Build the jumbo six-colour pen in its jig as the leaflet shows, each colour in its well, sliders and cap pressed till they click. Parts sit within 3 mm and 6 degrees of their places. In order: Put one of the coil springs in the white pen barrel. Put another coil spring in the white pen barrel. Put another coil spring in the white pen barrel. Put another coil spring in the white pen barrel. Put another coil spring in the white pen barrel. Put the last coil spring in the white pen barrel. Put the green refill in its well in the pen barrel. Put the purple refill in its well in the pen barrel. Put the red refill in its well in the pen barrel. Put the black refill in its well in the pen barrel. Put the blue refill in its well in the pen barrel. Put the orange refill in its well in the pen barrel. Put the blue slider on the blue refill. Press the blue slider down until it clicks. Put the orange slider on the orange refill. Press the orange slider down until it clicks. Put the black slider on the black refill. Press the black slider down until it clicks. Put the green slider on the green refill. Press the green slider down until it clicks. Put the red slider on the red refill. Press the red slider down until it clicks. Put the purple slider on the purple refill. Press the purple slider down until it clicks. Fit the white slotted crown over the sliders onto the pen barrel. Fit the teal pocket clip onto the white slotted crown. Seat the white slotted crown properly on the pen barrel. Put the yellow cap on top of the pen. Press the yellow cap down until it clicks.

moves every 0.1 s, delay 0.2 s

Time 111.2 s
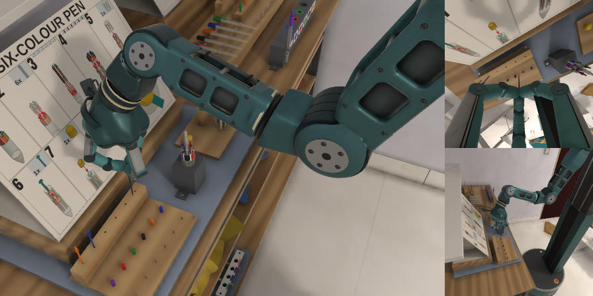C547 R461650373500600499599500510000t500493637i508505637m492505637e537602346

R517489518500518499500
R517490517500518499500
R517490517500518499500
R514492515500514500500
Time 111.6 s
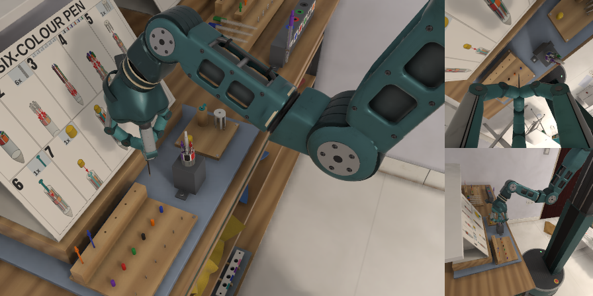C547 R469646381501600499599499483000t500493637i508505637m492505637e541604346

R510494511501510500500
R505497505501506499500
hold
hold
